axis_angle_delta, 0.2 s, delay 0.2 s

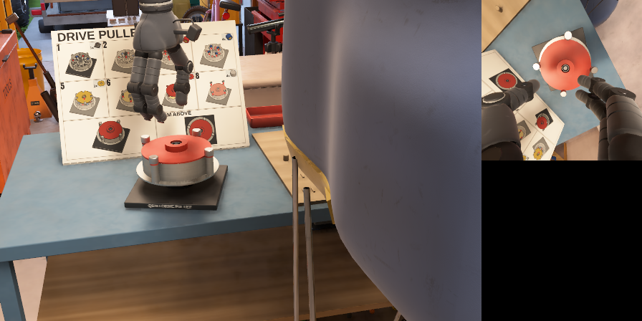R 618 239 173, -1 -2 -100, -70 72 -1, 68, tips 0 -53 177, 15 38 178, -15 38 178. Camera -428 410 534, 87 -26 -42, -30 -95 -2

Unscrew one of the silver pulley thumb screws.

position: 1.6 3.1 -1.0; rotation: 0.10 -0.11 0.99 4.3; gripper: 3.2; thumb: 0.0 1.9 0.0; index: 0.0 -1.9 0.0; middle: 0.0 -1.9 0.0
